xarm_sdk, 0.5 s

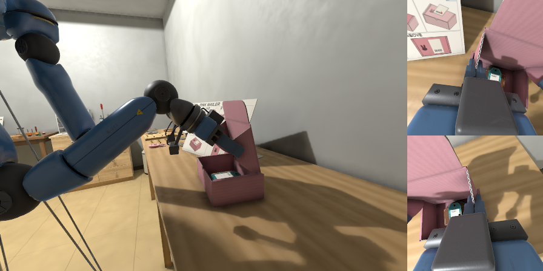R 640 -160 140, 77 -4 -64, -7 -100 -1, 6. L 642 29 141, 77 4 -64, 6 -100 2, 6. Base. Camera 458 -576 264, 23 96 -18, 97 -24 -7
right.set_servo_cartesian([640.3, -160.2, 140.2, -178.7, -50.4, -5.0])
right.set_gripper_position(55)
left.set_servo_cartesian([642.5, 28.9, 140.7, 178.3, -50.5, 4.9])
left.set_gripper_position(55)
base.move(0.0, 0.0, 0.0)

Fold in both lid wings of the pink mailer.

right.set_servo_cartesian([623.0, -157.4, 115.0, -173.6, -68.0, -11.2])
right.set_gripper_position(0)
left.set_servo_cartesian([625.6, 26.9, 116.1, 173.2, -68.2, 11.4])
left.set_gripper_position(0)
base.move(0.0, -0.1, 0.0)
